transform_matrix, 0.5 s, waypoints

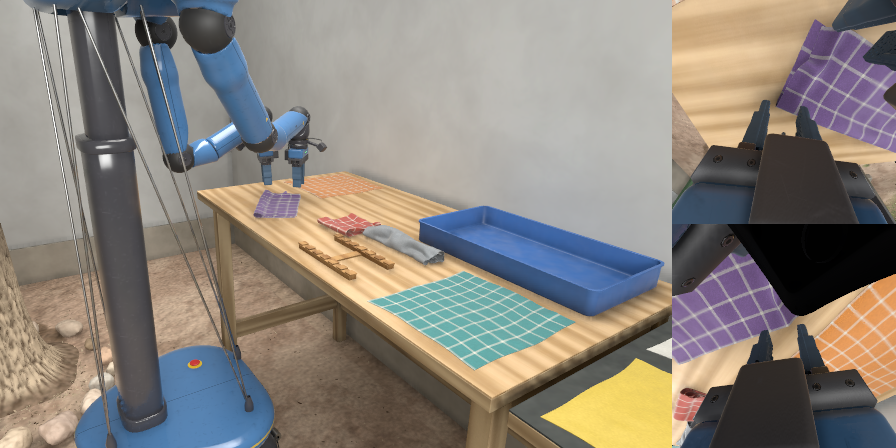R 503 162 56, 0 1 -100, 68 74 1, 37. L 424 250 54, 5 -3 -100, -32 -95 1, 38. Base. Camera -301 -1316 478, 52 79 -32, 84 -54 1
right matrix: -0.736 0.677 -0.002 0.503 0.677 0.736 0.014 0.162 0.011 0.009 -1.000 0.056; gripper: 0.037
left matrix: 0.946 -0.320 0.048 0.424 -0.319 -0.947 -0.026 0.250 0.054 0.009 -0.998 0.054; gripper: 0.038
base: 0.000 0.000 0.000

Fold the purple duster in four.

right matrix: -0.819 0.573 -0.013 0.507 0.573 0.819 0.016 0.189 0.019 0.006 -1.000 0.049; gripper: 0.041
left matrix: 0.822 -0.569 0.024 0.424 -0.569 -0.823 -0.008 0.247 0.024 -0.007 -1.000 0.046
